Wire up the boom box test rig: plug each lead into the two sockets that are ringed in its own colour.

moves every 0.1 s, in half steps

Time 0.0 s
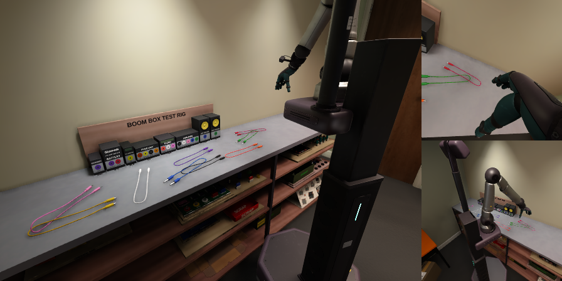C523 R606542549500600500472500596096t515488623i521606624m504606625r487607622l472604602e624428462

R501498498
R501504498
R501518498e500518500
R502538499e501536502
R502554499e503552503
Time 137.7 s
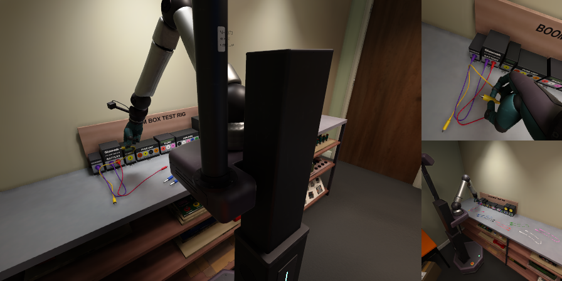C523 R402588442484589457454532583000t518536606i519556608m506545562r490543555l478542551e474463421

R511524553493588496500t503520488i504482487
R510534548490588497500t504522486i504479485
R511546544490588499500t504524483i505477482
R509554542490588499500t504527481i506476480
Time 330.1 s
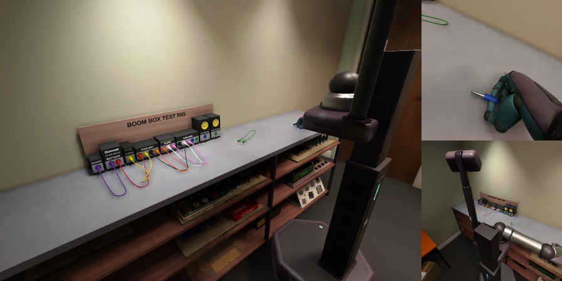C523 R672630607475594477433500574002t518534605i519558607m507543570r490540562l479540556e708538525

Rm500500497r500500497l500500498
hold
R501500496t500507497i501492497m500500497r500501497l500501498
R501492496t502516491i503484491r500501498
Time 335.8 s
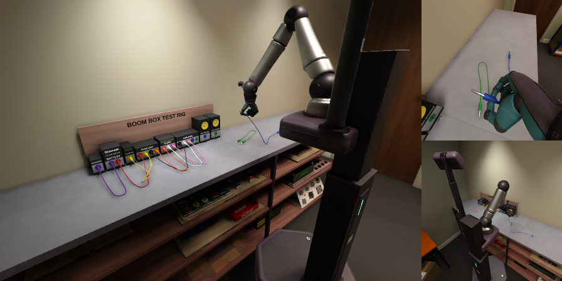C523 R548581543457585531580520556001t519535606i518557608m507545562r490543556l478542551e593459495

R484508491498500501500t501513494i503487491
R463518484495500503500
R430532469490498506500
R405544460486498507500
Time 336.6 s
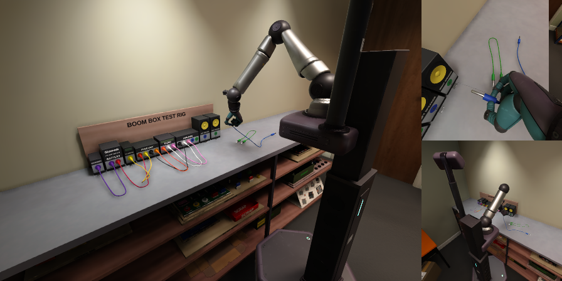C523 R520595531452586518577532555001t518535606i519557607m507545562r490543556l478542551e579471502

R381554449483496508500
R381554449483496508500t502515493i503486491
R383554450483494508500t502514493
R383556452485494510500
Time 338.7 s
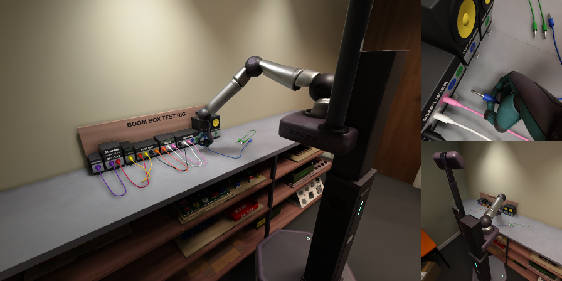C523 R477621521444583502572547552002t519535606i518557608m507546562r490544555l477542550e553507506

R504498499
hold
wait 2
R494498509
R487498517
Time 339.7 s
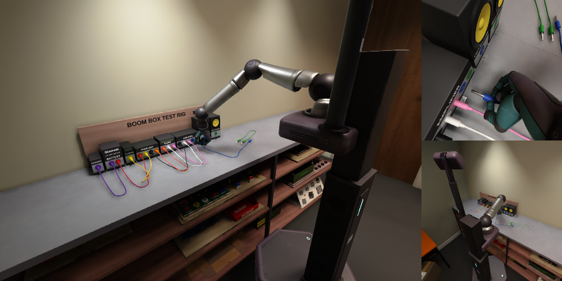C523 R473621526445583500571547552002t519535606i518557608m507546562r490544555l477542550e553511507

R487498517
hold
hold
hold
R501498502498498499500
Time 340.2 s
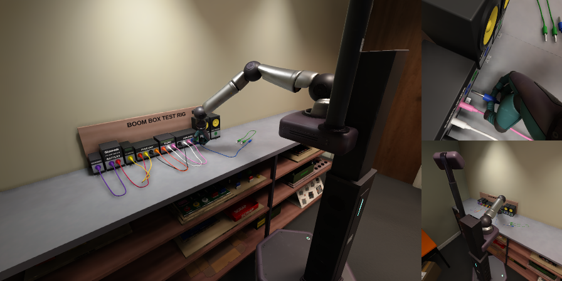C523 R471621528445583501571547552002t519535606i518557608m507546562r490544555l477542550e552513507

R499498504
R498498506499498498500
R498498506
R496498507
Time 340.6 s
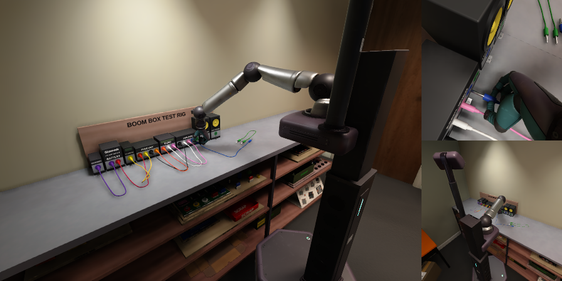C523 R471621529446584499571547552002t519535606i518557608m507546562r490544555l477542550e552514507

R495498509
R492498512498502499500
R492498512
R492498514
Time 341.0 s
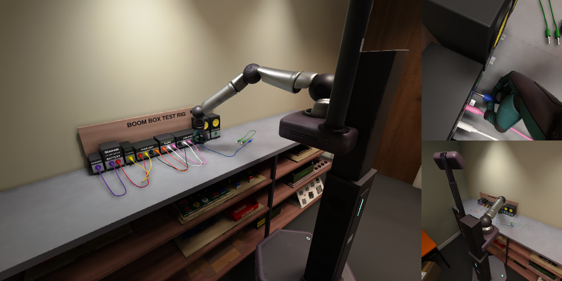C523 R469621531446584499572547551002t518535606i519557608m507546562r490544555l477542550e551516507

R492498514
R492496514500502500500
R492496514t502515493i503486491m500499501l501500500
R494496515498506499500t503517491i504483489
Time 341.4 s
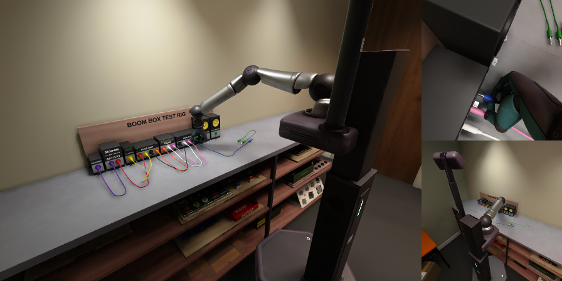C523 R468621533446584499573547551001t518535606i519557608m507545562r490544555l478542550e551518507

R494496513496508499500t503520488i504481486
R495494511496510499500t504523486i505479484
R494494513497510497500t505525484i506477482
R492494514497508497500t506527481i506475479
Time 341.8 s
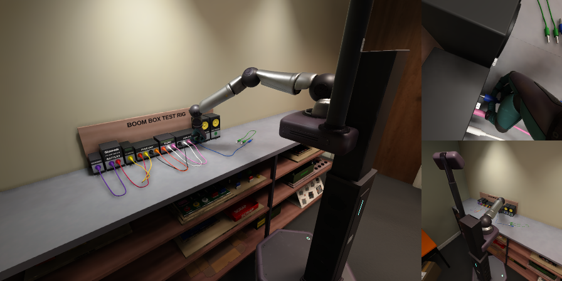C523 R467621534448585500576547545000t516535605i519557607m507545562r490544555l478542550e550520506

R491494518498506499500i506475480
R490494520498504499500
R492494523t507526482
R493494519500502500500
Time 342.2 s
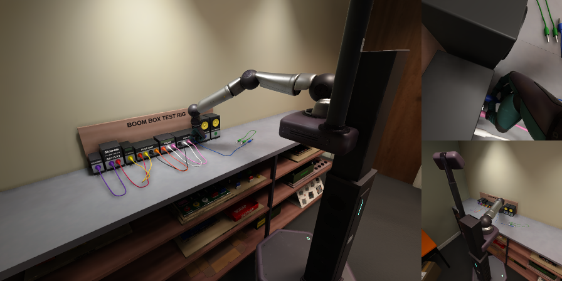C523 R466621536448586500577547543000t516536605i519557607m507545562r490544555l478542550e548523505

R493494517500504500500
R493494519
R493494519500504500500
Rt506526481
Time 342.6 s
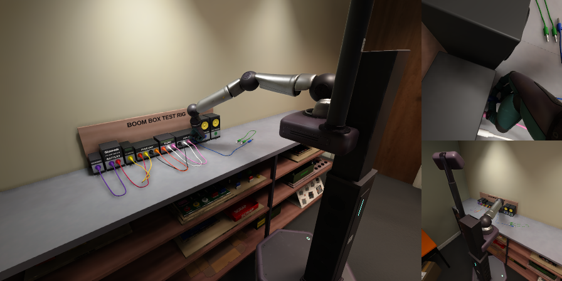C523 R465621536449586500578546541000t515536605i519557607m507545562r490544555l478542550e547525504

hold
R499496512505492503500
R503498503509484506500
R506498500509482506500
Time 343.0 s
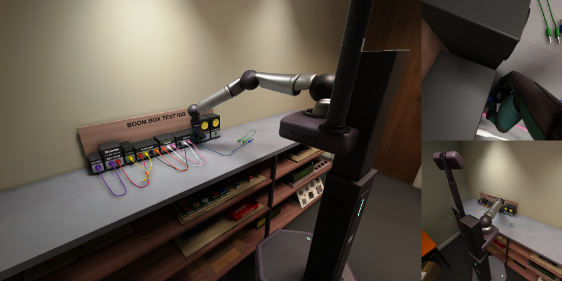C523 R465621536447585501575547546000t515536605i519557607m507545562r490544555l478542550e548524505

R507500498505484505500
R506498500
hold
hold
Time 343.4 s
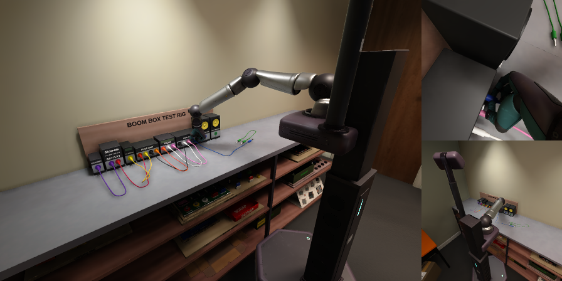C523 R465621536446584499572547551000t517536605i519557607m507545562r490544555l478542550e550521506

hold
Rt503521486i504480486
Rt501508496i502492496
Rt500499500i500501500
Rt500497500i499503500
Rt500495500i499504500
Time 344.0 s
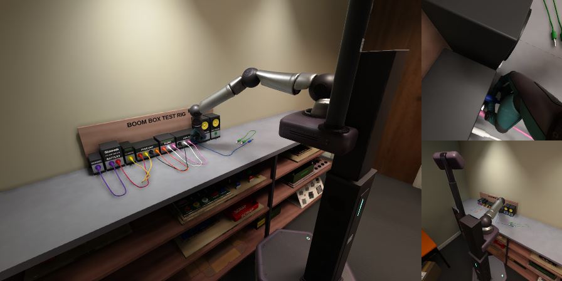C523 R466621536446584499572547551004t517533606i518560608m507545562r490544555l478542550e550521506

Rt500494501i498506500m500499505r500498504l500498503
Rt501494501i499505500m500499506r500497506l500499503
Rt501498500m500500506r500496505l501498506
Rt501501500m500500506r500499505l501499503
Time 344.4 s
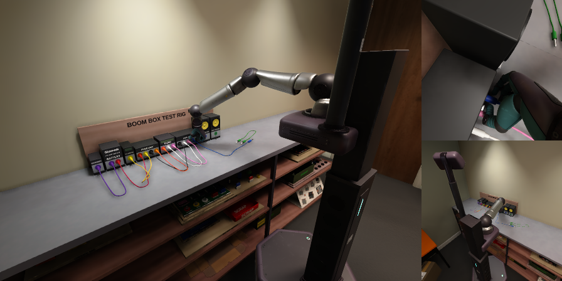C523 R466621536446584499572547551012t517528606i517565608m507544569r490540561l478540555e550521506

Rt500502500m500500505r500500504l500500502
Ri500499500m500499504l500500502
R508488500r500500502
R516476500502502501500r500500502
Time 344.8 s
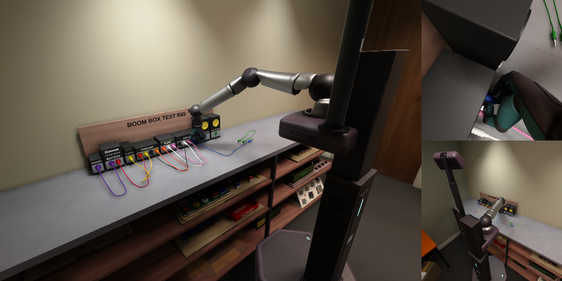C523 R466621536446584499572547551010t517529606i518564608m507543574r490540565l478539557e550521507

R533454494502508499500l500500502
R550436483505520495500
R579426469508538488500
R605426464509554482500
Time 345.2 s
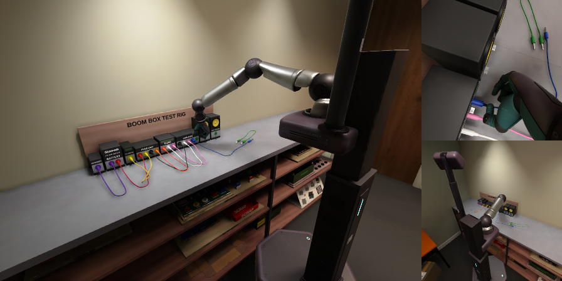C523 R475611533449586508580543542009t517529606i518564608m507543574r490540566l478539559e554510507

R629440477510564478500
R642456497508566477500
R648472513506566477500
R651482522504566476500e532466511
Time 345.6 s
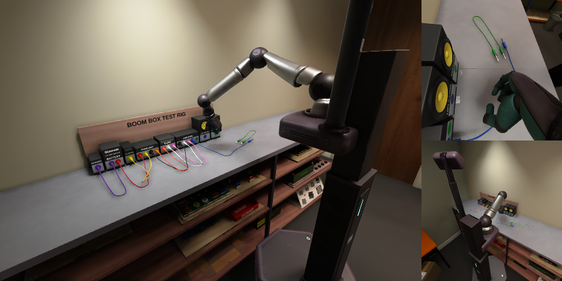C523 R498604533468590528595531511009t517529606i518564608m507543574r490540566l478539559e559498507

R651492522502566476500
R651502522499566475500
R649514524497566474500
R648524526495566474500
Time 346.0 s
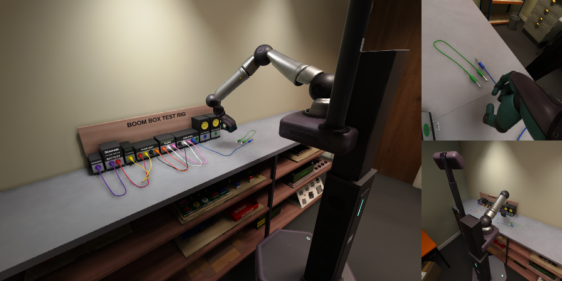C523 R524604538493593536595517474009t517529606i518564608m507543574r490540566l478539559e565495511

R647534525492564475500
R643542524492562477500
R627554520491556481500
R605564516492546485500
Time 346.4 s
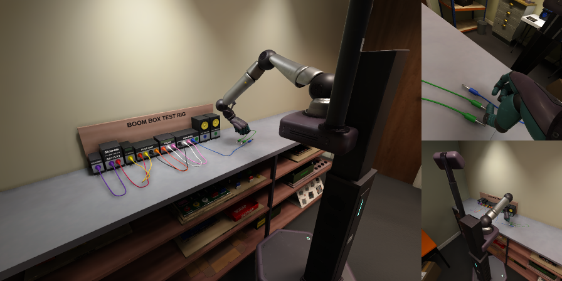C523 R548612542517594529581504442009t517529606i518564608m507543574r490540566l478539559e572501518

R568564510494530490500
R534556505
R510536501
R502518499
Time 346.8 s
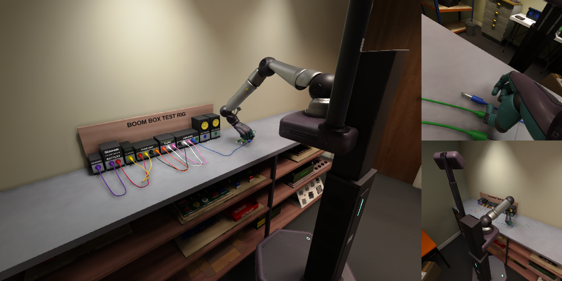C523 R554621542523594526575500434009t517529606i518564608m507543574r490540566l478539559e574509521

hold
hold
hold
R515508514
R526520528
